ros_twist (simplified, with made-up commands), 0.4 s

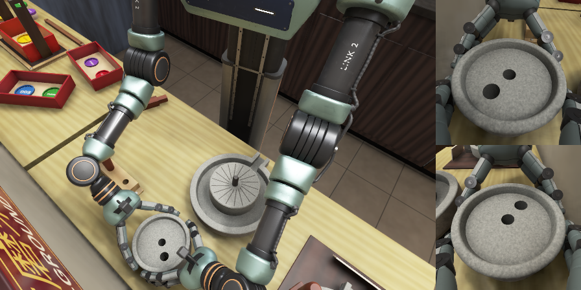R 504 -19 828, 14 81 -57, 99 -16 0, 126, tips 0 -77 144, 12 78 145, -12 77 145. L 514 32 828, -14 -81 -57, -99 17 0, 126, tips 0 77 144, 12 -76 145, -12 -76 145. Base. Camera 616 182 1491, -54 -22 -81, -42 91 4

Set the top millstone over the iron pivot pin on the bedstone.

right_twist: {linear: {x: -0.001, y: 0.001, z: -0.002}, angular: {x: 0.00, y: 0.00, z: 0.00}}
right_gripper: {position: 0.117}
right_thumb: {thumb_x: 0.000, thumb_y: -0.002, thumb_z: -0.002}
right_index: {index_x: 0.000, index_y: -0.017, index_z: 0.004}
right_middle: {middle_x: 0.000, middle_y: -0.024, middle_z: 0.004}
left_twist: {linear: {x: -0.001, y: -0.001, z: -0.001}, angular: {x: 0.00, y: 0.00, z: 0.00}}
left_gripper: {position: 0.116}
left_thumb: {thumb_x: 0.000, thumb_y: -0.014, thumb_z: 0.003}
left_index: {index_x: 0.000, index_y: 0.025, index_z: 0.007}
left_middle: {middle_x: 0.000, middle_y: 0.023, middle_z: 0.005}
cmd_vel: {linear: {x: 0.000, y: 0.000}, angular: {z: 0.000}}
